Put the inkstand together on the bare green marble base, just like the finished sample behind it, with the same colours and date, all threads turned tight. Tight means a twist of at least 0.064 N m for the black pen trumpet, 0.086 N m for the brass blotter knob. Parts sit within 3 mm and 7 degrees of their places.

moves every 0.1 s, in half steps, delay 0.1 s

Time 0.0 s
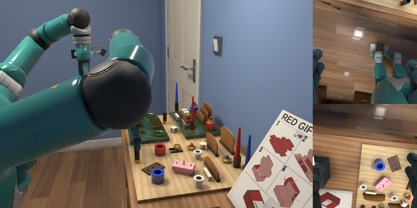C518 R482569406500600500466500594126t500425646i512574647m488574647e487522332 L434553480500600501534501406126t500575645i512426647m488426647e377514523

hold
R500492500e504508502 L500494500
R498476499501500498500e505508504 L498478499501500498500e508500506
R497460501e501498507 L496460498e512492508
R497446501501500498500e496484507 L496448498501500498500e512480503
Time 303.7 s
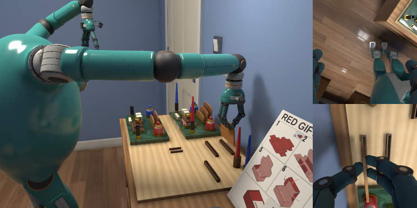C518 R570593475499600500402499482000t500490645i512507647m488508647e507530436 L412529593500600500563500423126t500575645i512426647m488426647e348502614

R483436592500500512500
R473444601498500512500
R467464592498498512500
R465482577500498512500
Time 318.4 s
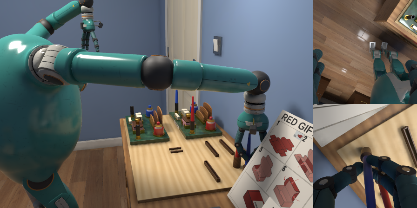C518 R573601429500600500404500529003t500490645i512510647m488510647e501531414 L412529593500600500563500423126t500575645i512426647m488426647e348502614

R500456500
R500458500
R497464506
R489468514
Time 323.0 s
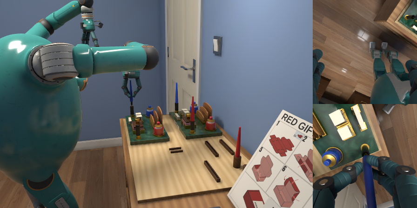C518 R468587564497600499402497517003t500490646i512510647m488509647e491531494 L412529593500600500563500423126t500575645i512426647m488426647e348502614

R498528500
R498526498
R500522498
R500516500
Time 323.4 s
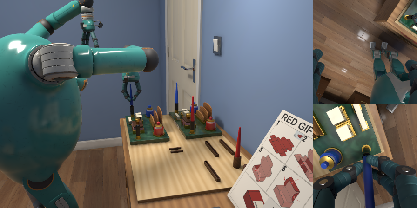C518 R468592564500600500401500517003t500490646i512510647m488509647e491533494 L412529593500600500563500423126t500575645i512426647m488426647e348502614

R500508502
R500504500
hold
hold
Rt500502499i500498499m500499499
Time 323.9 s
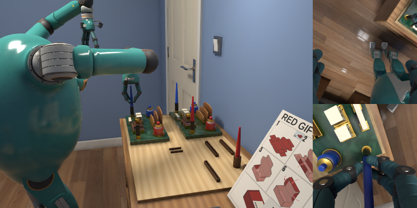C518 R468594564500600500401500517002t500490646i512510647m488509647e491535494 L412529593500600500563500423126t500575645i512426647m488426647e348502614

Rt500499500i500500501m500500501
Rt500498500i500502500m500502500
Rt500497500i500503500m500503500
Rt500496500i500504500m500505500
Rt500492500i500509500m500509500
Rt500490500i500511500m500512500
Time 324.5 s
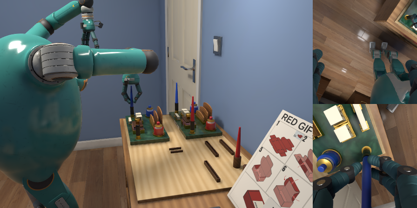C518 R468595564500600500401500517009t500486646i512513647m488513647e491535494 L412529593500600500563500423126t500575645i512426647m488426647e348502614

Rm500509500
Ri500505500m500505500
hold
hold
hold
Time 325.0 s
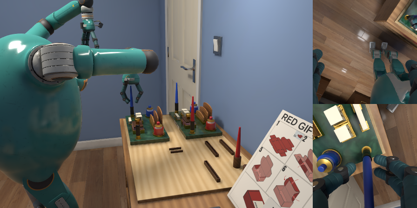C518 R468595564500600500401500517028t500477646i512522647m488522647e491535494 L412529593500600500563500423126t500575645i512426647m488426647e348502614

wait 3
R500498500
R500494500
R500486500e504486501
R500468500e504476501
R500442500e502466500
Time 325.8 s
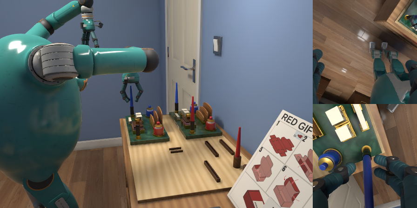C518 R468592564500600500401500517028t500477646i512522647m488522647e491533494 L412529593500600500563500423126t500575645i512426647m488426647e348502614

R500420500e500456500
R500414500e500452502
R502428498e500462500
R505454495
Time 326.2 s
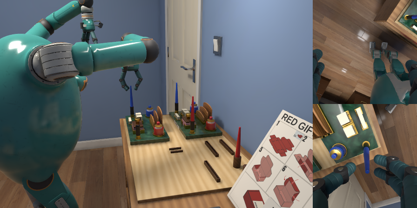C518 R468575564500600500401500517028t500477646i512522647m488522647e492525494 L412529593500600500563500423126t500575645i512426647m488426647e348502614

R520470479
R540476454
R560482431
R573494417
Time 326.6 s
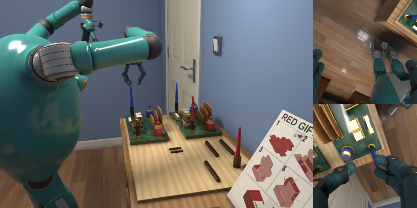C518 R474568557500600500401500517028t500477646i512522647m488522647e495521489 L412529593500600500563500423126t500575645i512426647m488426647e348502614

R578504408
R580506408e537500397
R580506408e527496395
R580506408e519498398
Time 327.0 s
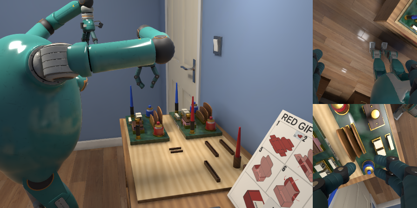C518 R492569537500600500401500517028t500477646i512522647m488522647e504521468 L412529593500600500563500423126t500575645i512426647m488426647e348502614

R580506408
R580508408
R580506410500498500500
R580506410
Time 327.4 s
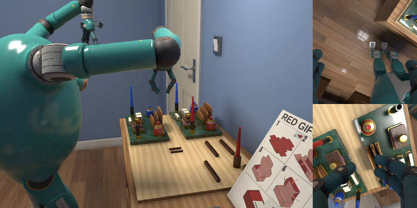C518 R509570517500600500401500516028t500477646i512522647m488522647e507521445 L412529593500600500563500423126t500575645i512426647m488426647e348502614

R580506408
R580506408e486488425
R580506408500500500500e483486432
R580508410e483490442
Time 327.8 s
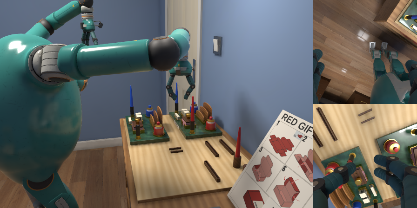C518 R527572496500600500401500516028t500477646i512522647m488522647e505520427 L412529593500600500563500423126t500575645i512426647m488426647e348502614

R580506410
R580508408
R580504408
R580506408
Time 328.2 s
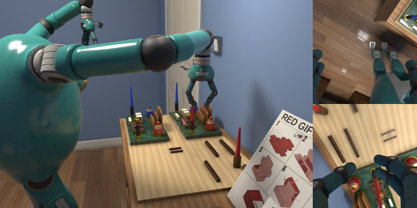C518 R544573476500600500401500515028t500477646i512522647m488522647e502518416 L412529593500600500563500423126t500575645i512426647m488426647e348502614

R580508408
R580508410500498498500
R575518417
R565536428
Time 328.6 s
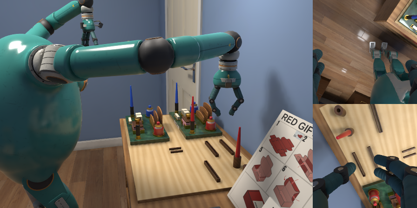C518 R561575455500600501401500515028t500477646i512522647m488522647e500519413 L412529593500600500563500423126t500575645i512426647m488426647e348502614

R547560447e508522515
R527582470e506528511
R512578488
R503560496
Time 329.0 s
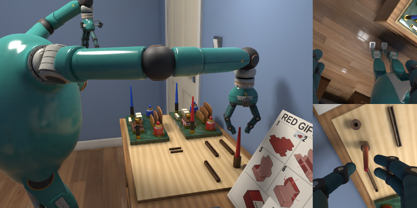C518 R570589445500600500401500515028t500477646i512522647m488522647e502524415 L412529593500600500563500423126t500575645i512426647m488426647e348502614

R502526500
R498510500
hold
hold
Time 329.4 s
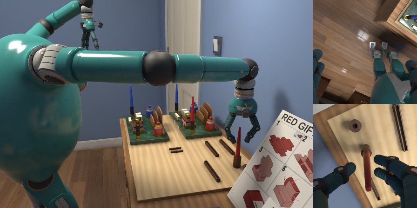C518 R570595445500600500401500515028t500477646i512522647m488522647e502528416 L412529593500600500563500423126t500575645i512426647m488426647e348502614

hold
R502516500t500505500i500494500m500495500
R502534500
R500538500t500505500i500494500m500495500
R500532500t500505500i500494500m500495500
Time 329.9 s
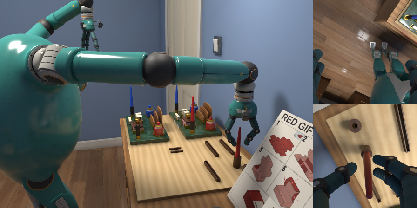C518 R570598445500600500401500515022t500480646i512519647m488519647e502530416 L412529593500600500563500423126t500575645i512426647m488426647e348502614

R500520502t500505500i500494500m500495500
Rt500505500i500494500m500495500
R500502500t500505500i500494500m500495500
Rt500505500i500494500m500495500
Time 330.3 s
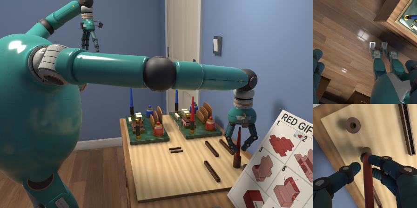C518 R570603445500600500401500515011t500486646i512512647m488514647e502532417 L412529593500600500563500423126t500575645i512426647m488426647e348502614

Rt500505500i500494500m500495500
Rt500501500i500494499m500494500
Rt500503498i500497498m500497498
Rt500504498m500498498
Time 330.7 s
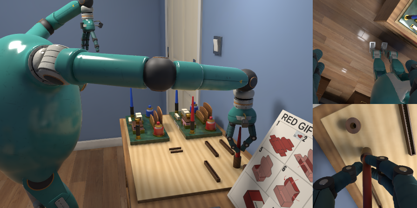C518 R570603445500600500401500515003t500489646i512508648m488510647e502532417 L412529593500600500563500423126t500575645i512426647m488426647e348502614

hold
hold
hold
R500492500
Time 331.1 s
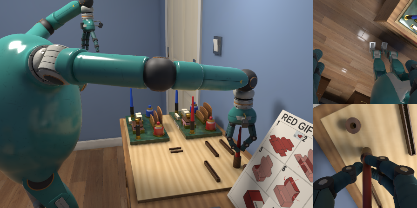C518 R570603445500600500401500515003t500490646i512508647m488510646e502532417 L412529593500600500563500423126t500575645i512426647m488426647e348502614

R500482500
R500470500
R500460498
R500456500
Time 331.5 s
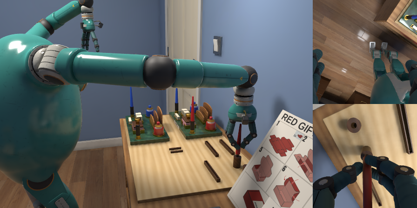C518 R570599445500600500401500515003t500490645i512508647m488511646e502531416 L412529593500600500563500423126t500575645i512426647m488426647e348502614

R498458502
R493466503
R484474510
R457472525500498502500
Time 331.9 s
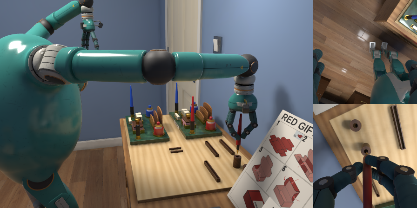C518 R570590445500600500401500515003t500490645i512508647m488511646e502527415 L412529593500600500563500423126t500575645i512426647m488426647e348502614

R431466539e480464462
R411468550500498502500
R399472556500496502500
R395478560
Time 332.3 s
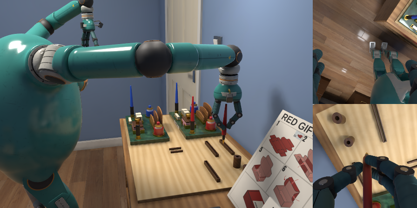C518 R556584453500600500401500513003t500490645i512508647m488511646e498520408 L412529593500600500563500423126t500575645i512426647m488426647e348502614

R395480560502496502500
R395484560
R395486562502496502500
R395490562
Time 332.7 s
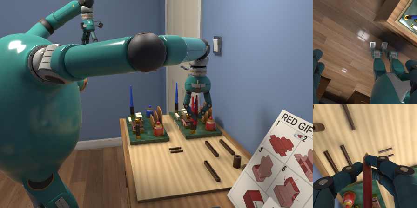C518 R533579467500600500401500510003t500490645i512508647m488511646e495516403 L412529593500600500563500423126t500575645i512426647m488426647e348502614

R392492563500496502500e511498518
R395496562500496502500e517502529
R395498562
R395502562500498502500
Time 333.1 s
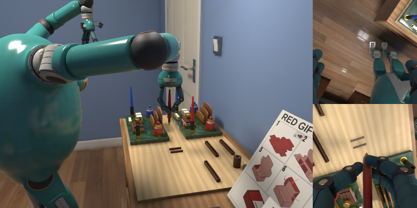C518 R510578480500600500400500508003t500490645i512508647m488511646e497516407 L412529593500600500563500423126t500575645i512426647m488426647e348502614

R397506560500496502500
R406514553
R419520545502498502500
R448522530
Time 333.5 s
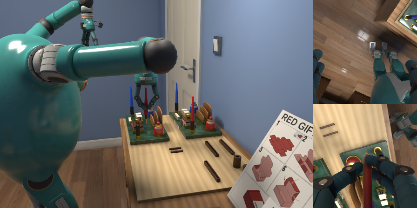C518 R488579493499600500400499506003t500490645i512508647m488511646e504521421 L412529593500600500563500423126t500575645i512426647m488426647e348502614

R473518514500498502500
R489510504
R498504502
hold
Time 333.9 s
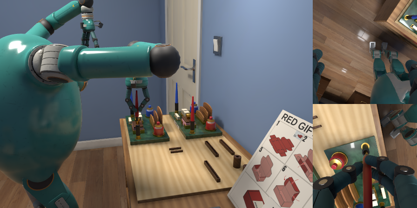C518 R480583498499600500400499504003t500490645i512508647m488511646e506525428 L412529593500600500563500423126t500575645i512426647m488426647e348502614

hold
R500504502500500498500
R502508502501500494500
R502514502
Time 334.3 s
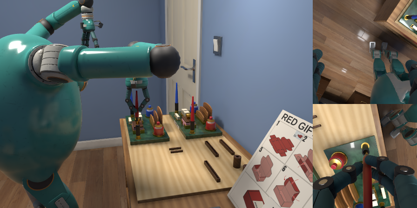C518 R480583498499600500400499504003t500490645i512508647m488511646e506525428 L412529593500600500563500423126t500575645i512426647m488426647e348502614

R500518500
R500514500
R500504500
hold
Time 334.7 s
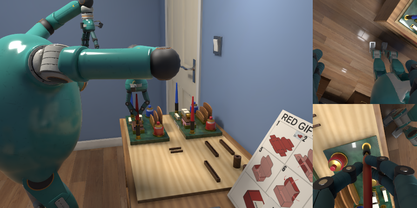C518 R481587498501600500400501504003t500490645i512508647m488511646e506527428 L412529593500600500563500423126t500575645i512426647m488426647e348502614

hold
R500512500
R500524498500500502500
R500530498e500508500
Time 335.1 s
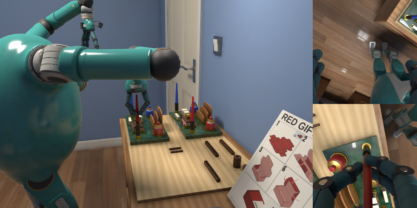C518 R481588498501600500400501504003t500490645i512508647m488511646e506528428 L412529593500600500563500423126t500575645i512426647m488426647e348502614

R500528500
R500520500
R500516500
hold
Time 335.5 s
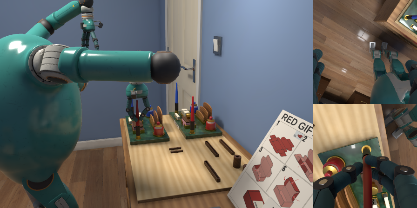C518 R481594498500600500400500504003t500490645i512508647m488511646e506530428 L412529593500600500563500423126t500575645i512426647m488426647e348502615

R500504500
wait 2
Rt500502499i500499500
Rt500501500m500499500
Rt500499500i500501500m500501500
Rt500498500i500502500m500503500
Rt500496500i500504500m500504500
Rt500495500i500505500m500505500
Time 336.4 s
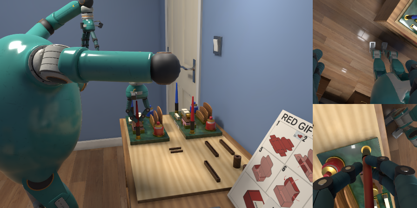C518 R481594498500600500400500504005t500488646i512509646m488512646e506530428 L412529593500600500563500423126t500575645i512426647m488426647e348502615

Rt500488500i500516500m500514500
Rt500482500i500521500m500519500
Ri500517500m500515500
hold
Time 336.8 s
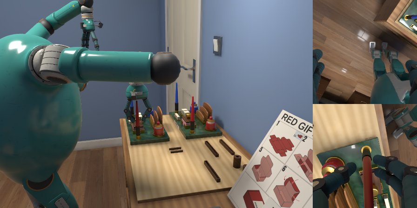C518 R481594498500600500400500504033t500475646i512524647m488526646e506530428 L412529593500600500563500423126t500575645i512426647m488426647e348502614

Ri500504500
hold
hold
hold
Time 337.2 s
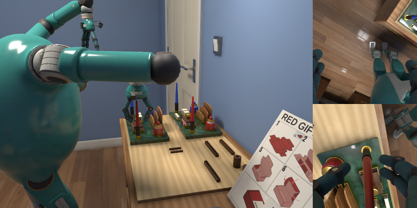C518 R481594498500600500400500504046t500468646i512530646m488531646e506530428 L412529593500600500563500423126t500575645i512426647m488426647e348502614

R500498500
hold
R500498500
R500490500
R500478500
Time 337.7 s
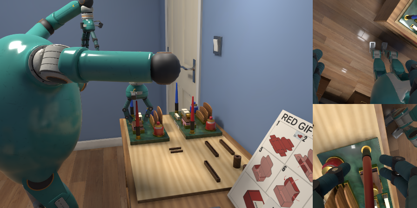C518 R481594498500600500400500504046t500468646i512530646m488531646e506530428 L412529593500600500563500423126t500575645i512426647m488426647e348502614

R500456500
R500432500
R500418500
R500416500
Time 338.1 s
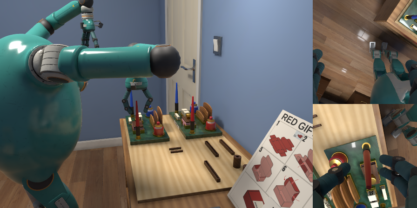C518 R481582498500600500400500504046t500468646i512531646m488531646e506525428 L412529593500600500563500423126t500575645i512426647m488426647e348502614

R496438499
R486460498
R467458492
R445446489498500500500
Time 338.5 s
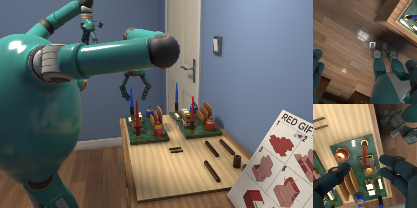C518 R478569498500600500400500505046t500468646i512531646m488531646e505518428 L412529593500600500563500423126t500575645i512426647m488426647e348502614

R435454487
R437470488
R457490493
R478502496
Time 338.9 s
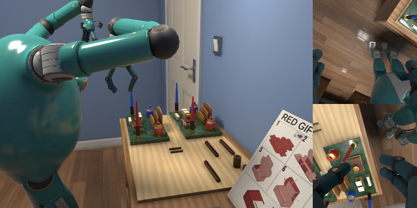C518 R465561495501600500400501504046t500468646i512531646m488531646e505513433 L412529593500600500563500423126t500575645i512426647m488426647e348502614

R492506499
hold
hold
hold
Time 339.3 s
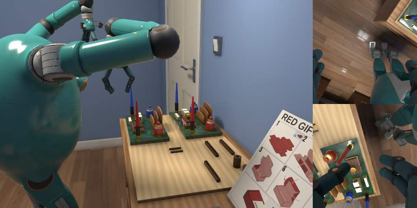C518 R463561495500600500400500504046t500468646i512531646m488531646e506513435 L412529593500600500563500423126t500575645i512426647m488426647e348502614

hold
hold
hold
hold
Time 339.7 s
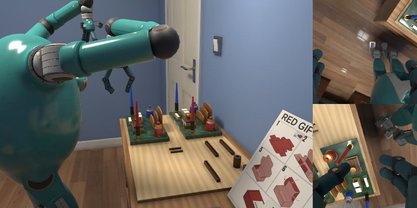C518 R463561495500600500400500504046t500468646i512531646m488531646e506513435 L412529593500600500563500423126t500575645i512426647m488426647e348502614

hold
hold
hold
hold
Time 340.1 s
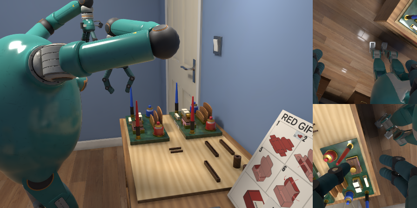C518 R463561495500600500400500504046t500468646i512531646m488531646e506513435 L412529593500600500563500423126t500575645i512426647m488426647e348502614

done
